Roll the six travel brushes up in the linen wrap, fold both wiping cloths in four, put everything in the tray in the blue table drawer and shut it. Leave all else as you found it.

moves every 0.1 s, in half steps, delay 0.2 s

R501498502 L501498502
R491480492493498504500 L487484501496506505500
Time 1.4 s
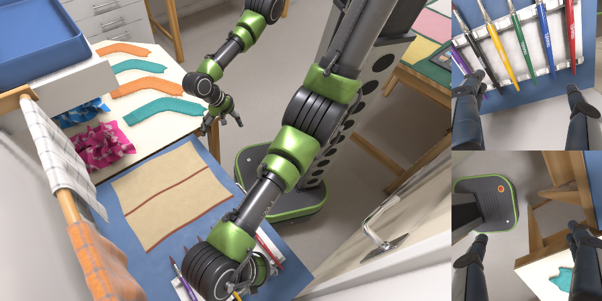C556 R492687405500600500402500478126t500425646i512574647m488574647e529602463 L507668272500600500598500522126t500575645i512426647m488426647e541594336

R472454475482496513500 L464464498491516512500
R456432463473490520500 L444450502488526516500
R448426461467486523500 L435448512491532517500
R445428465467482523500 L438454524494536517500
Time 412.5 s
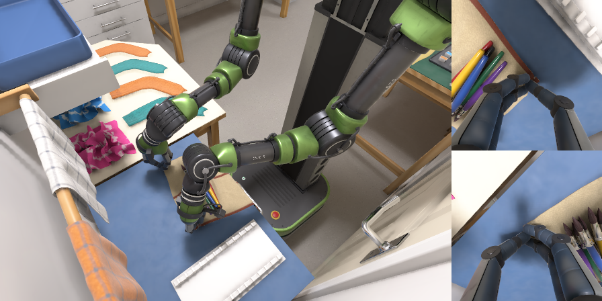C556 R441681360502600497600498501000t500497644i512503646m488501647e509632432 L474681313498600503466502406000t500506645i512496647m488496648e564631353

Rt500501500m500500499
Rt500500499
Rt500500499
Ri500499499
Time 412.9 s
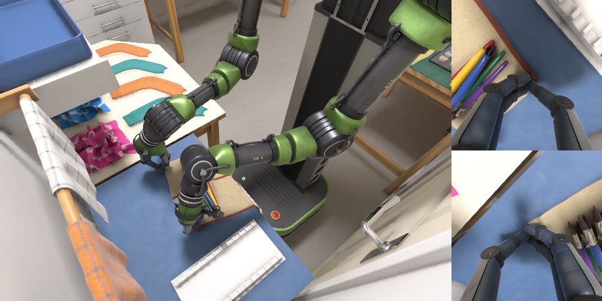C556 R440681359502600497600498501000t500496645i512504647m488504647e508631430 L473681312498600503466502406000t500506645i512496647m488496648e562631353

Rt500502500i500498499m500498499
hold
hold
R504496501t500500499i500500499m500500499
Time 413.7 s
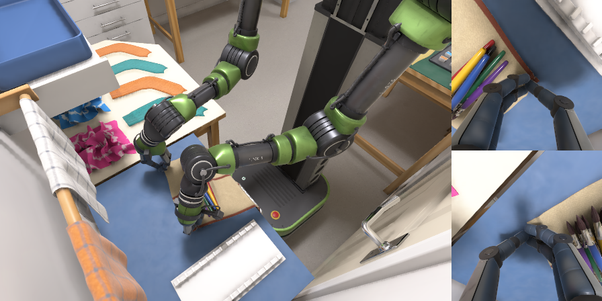C556 R441680359501600498600499502000t500492645i512507646m488507646e508631431 L473681312498600503466502406000t500506645i512496647m488496648e562631353

R520488507506486499500
R521490508504484498500
R523496506502484497500
R518498506502486497500
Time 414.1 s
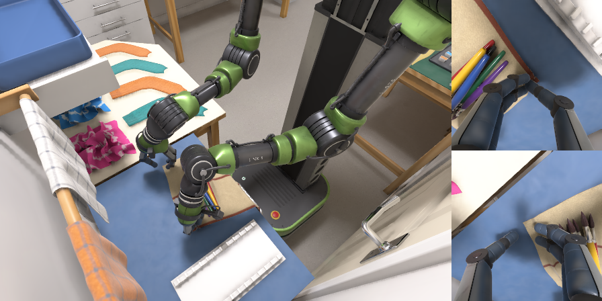C556 R444678360501600501599499511028t500477646i512522646m488522646e510632432 L473681312498600503466502406000t500506645i512496647m488496648e562631353

R515500503501490498500
R508498503501494498500
hold
R502498501
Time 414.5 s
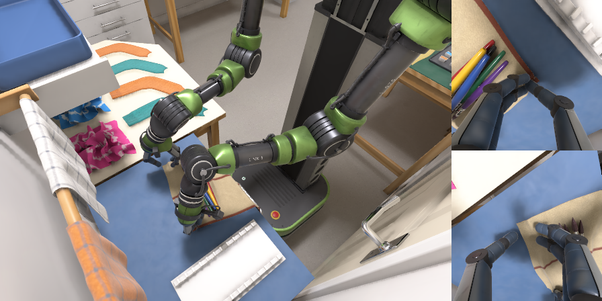C556 R446678361502600502598497518029t500477646i512522646m488522646e511632434 L473681312498600503466502406000t500506645i512496647m488496648e562631353

hold
hold
hold
hold
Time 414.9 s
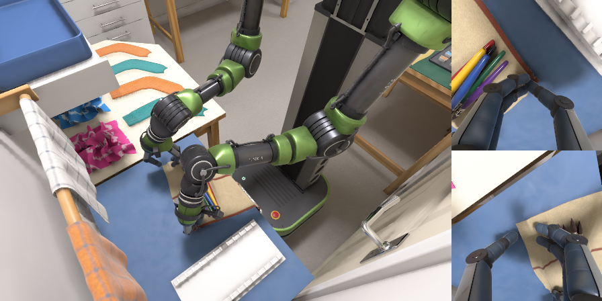C556 R446678361503600502598497518029t500477646i512522646m488522646e511632434 L473681312498600503466502406000t500506645i512496647m488496648e562631353

R506500502t500501500
R509500504t500505498i500497499m500497499
R515502506501500498500t500503500i500497500m500498500
R520504507t500504499i500497500m500498500
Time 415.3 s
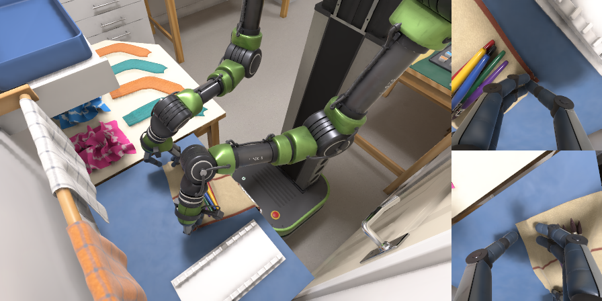C556 R447678361503600502598497518028t500477646i512522646m488522646e511632434 L473681312498600503466502406000t500506645i512496647m488496648e562631353

R520510507t500509497i500493498m500494498
R518516506501500498500t500501500i500499500m500499500
R509522504t500505499i500496499m500496499
R506522502t500495502i500503501m500502501
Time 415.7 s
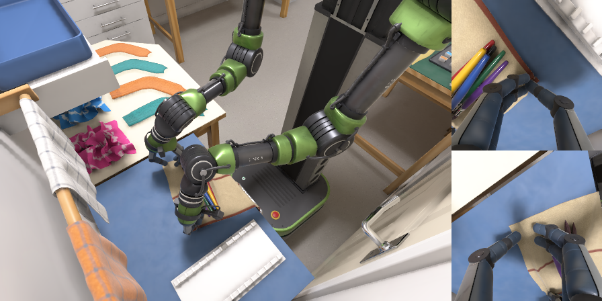C556 R450679362504600503598496518016t500484644i512517645m488518645e512632435 L473681312498600503466502406000t500506645i512496647m488496648e562631353

R502518501i500502501m500501501
R502514501
Rm500501501
R502504501t500498501
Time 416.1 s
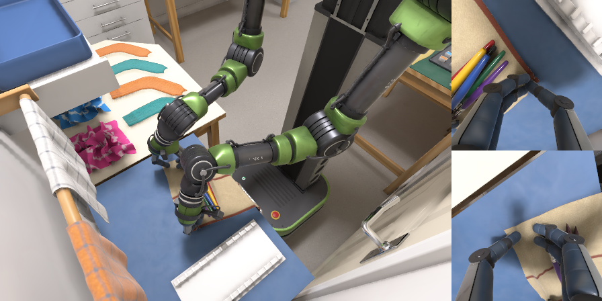C556 R450683362504600503598495518020t500482645i512519646m488519646e513633436 L473681312498600503466502406000t500506645i512496647m488496648e562631353

Rt500497501
hold
hold
Rt500503501i500496500m500495500
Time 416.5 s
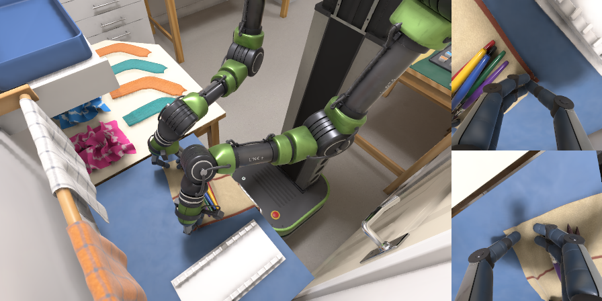C556 R450683362504600503598496518020t500482645i512519646m488519647e513633436 L473681312498600503466502406000t500506645i512496647m488496648e562631353

hold
Rt500503501i500495500m500495500
Rt500504500i500495500m500495500
Rt500504500i500495500m500495500
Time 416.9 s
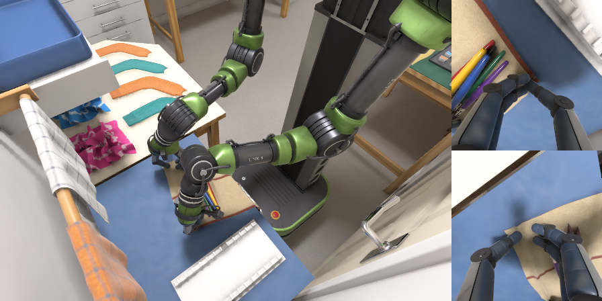C556 R450683362504600503598496518014t500484645i512516646m488516647e513633436 L473681312498600503466502406000t500506645i512496647m488496648e562631353

Rt500504500i500495500m500495500
Rt500503501i500495500m500495500
Rt500503501i500495500m500495500
Rt500503501i500495500m500495500
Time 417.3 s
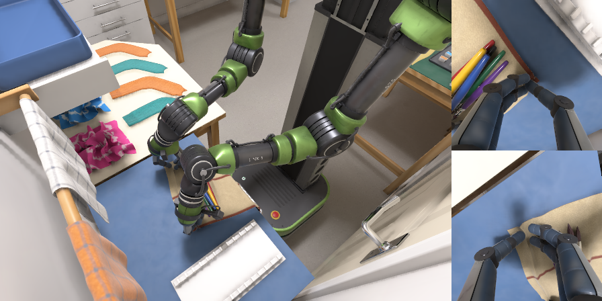C556 R450683362504600503598496518003t500490645i512510647m488510647e513633436 L473681312498600503466502406000t500506645i512496647m488496648e562631353

Rt500504501i500495500m500494500
Rt500504501i500495500m500494500
Rt500505500i500495500m500494500
Rt500504498i500496498m500496498
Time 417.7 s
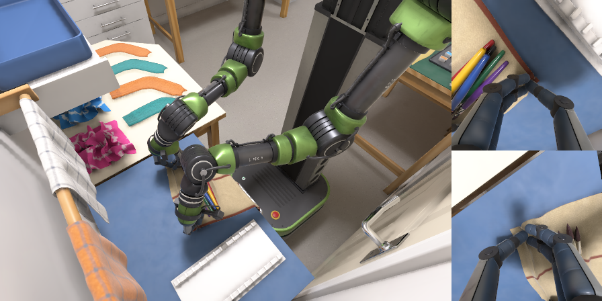C556 R450683362504600503598496518000t500494646i512506647m488506648e513633436 L473681312498600503466502406000t500506645i512496647m488496648e562631353

Rt500511495i500490496m500490496
Rt500517491i500486493m500485493
Rt500518491i500485493m500484493
hold
Rm500485493
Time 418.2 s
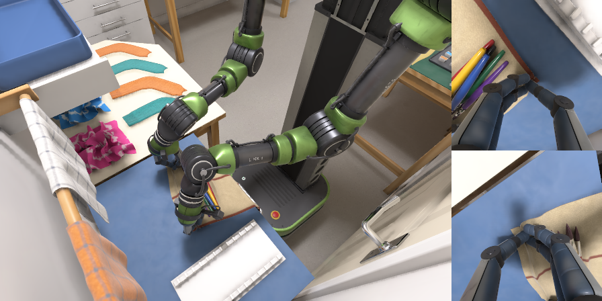C556 R450683362504600503598495518000t500497645i512503647m488504647e513633436 L473681312498600503466502406000t500506645i512496647m488496648e562631353

hold
hold
hold
hold
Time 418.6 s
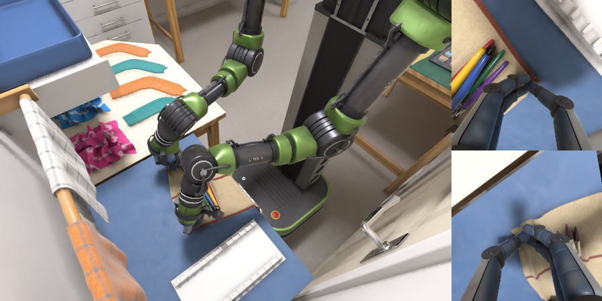C556 R450683362504600503598495518000t500497645i512502647m488504647e513633436 L473681312498600503466502406000t500506645i512496647m488496648e562631353

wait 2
R500502503
R499500502
R496496499
R492494497
R489492495
R487492494
R486492492
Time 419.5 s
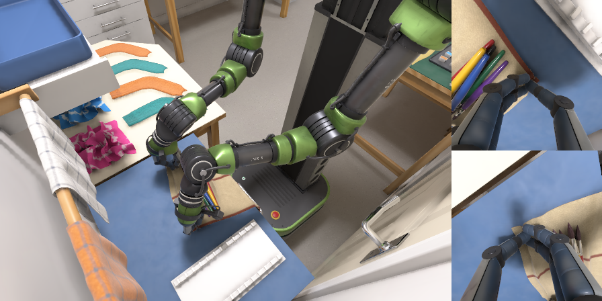C556 R449682362504600503598495518000t500498645i512502647m488502647e512633435 L473681312498600503466502406000t500506645i512496647m488496648e562631353

R486494492
R485496490
R487496491
R487496491
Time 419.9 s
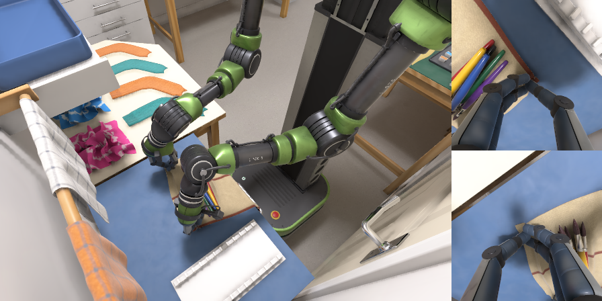C556 R447681360504600503598495518000t500498645i512502647m488502647e511632433 L473681312498600503466502406000t500506645i512496647m488496648e562631353

R487496494
R489498495
R492498497
Rt500497501i500502500m500502500
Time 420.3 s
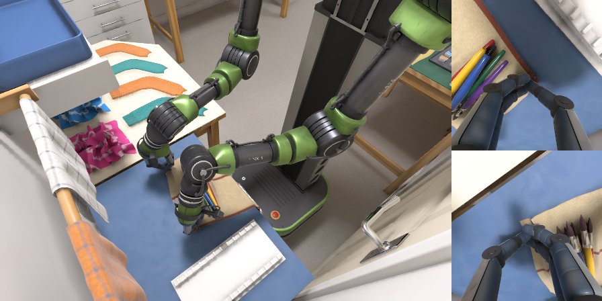C556 R444681358504600503598495518000t500498645i512502647m488502647e509631430 L473681312498600503466502406000t500506645i512496647m488496648e562631353

R500498500
hold
hold
Rm500499499
Rt500500499i500499499
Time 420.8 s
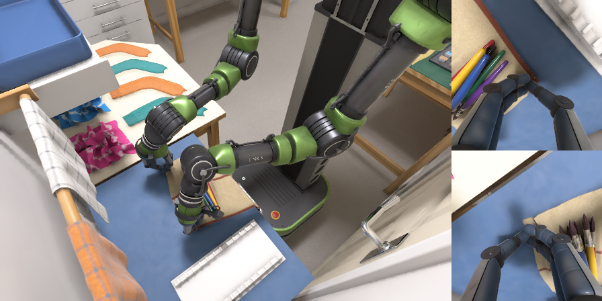C556 R443681358504600503598495518000t500495645i512504646m488504647e508631430 L473681312498600503466502406000t500506645i512496647m488496648e562631353

hold
Rt500501499
Rt500502499i500498499m500498499
Rt500503499
hold
Rm500498499
Rt500502500
hold
Rt500501500
Ri500499500
Rm500499500
hold
hold
Rt500500499
Rt500500499
hold
Rt500502500i500498499m500498499
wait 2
Rt500501500i500499500
Rm500499500
hold
Rt500500499
Rt500500499m500499499
Rt500500499
Rt500501500m500499499
Rt500502500i500498499m500498499
hold
Ri500499499m500499499
Rt500501500
R502498501
R505496503499496502500t500495500i500504500m500504500
R508492506499490502500t500489500i500511500m500510500
R513490509496482502500t500485500i500514500m500514500
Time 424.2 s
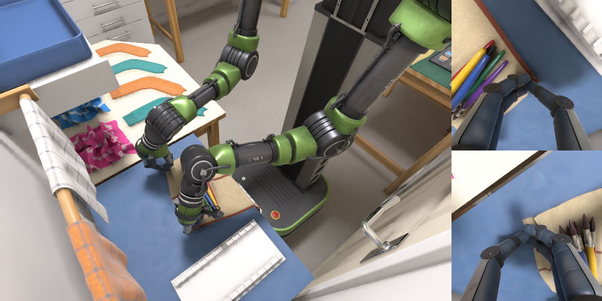C556 R443681358504600503598495518000t500496645i512504646m488504646e508631430 L473681312498600503466502406000t500506645i512496647m488496648e562631353

R516490512496476502500
R520492514497472500500
R523498516500472500500
R520504514500474500500
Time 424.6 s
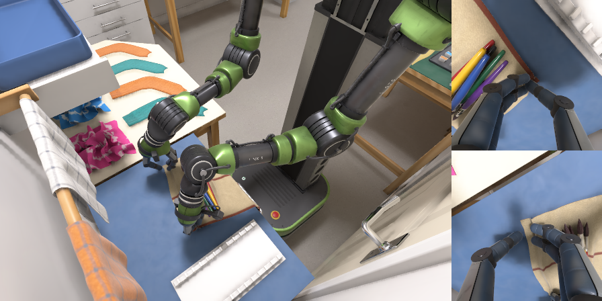C556 R445679359503600502596497527017t500483645i512516646m488516646e510632433 L473681312498600503466502406000t500506645i512496647m488496648e562631353

R516512512500480500500
R510516507498488499500
R507520505
R503518502
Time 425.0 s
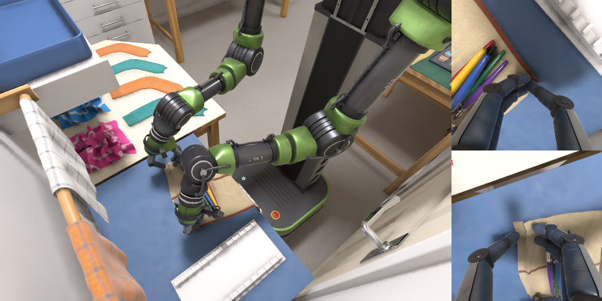C556 R448680362503600502590497544022t500480645i512519646m488519646e514633438 L473681312498600503466502406000t500506645i512496647m488496648e562631353

R502512501
R502506501
hold
Rt500499501
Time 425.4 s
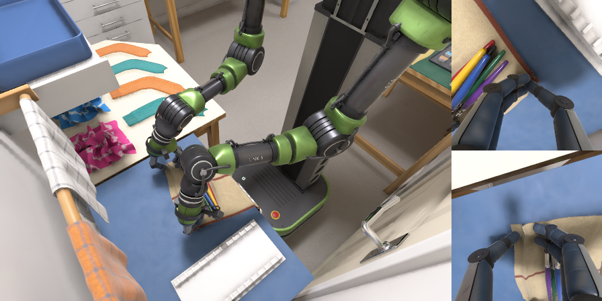C556 R449683362503600502589497545021t500481645i512519646m488519646e514633438 L473681312498600503466502406000t500506645i512496647m488496648e562631353

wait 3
Rt500500501i500499500m500499500
Rt500504501i500495500m500495500
hold
Rt500505500i500495500m500495500
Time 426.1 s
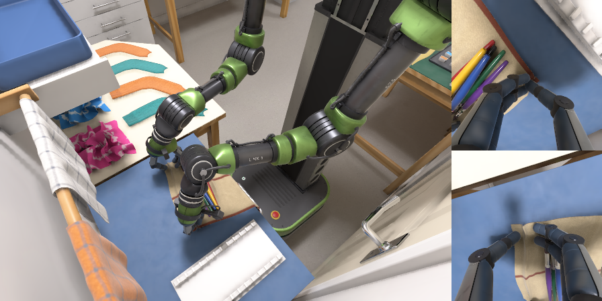C556 R448683362502600501589497545019t500482645i512518647m488518646e514633438 L473681312498600503466502406000t500506645i512496647m488496648e562631353

Rt500505500i500495500m500495500
Rt500505500i500495500m500495500
Ri500495500m500495500
Rt500504501i500495500m500495500
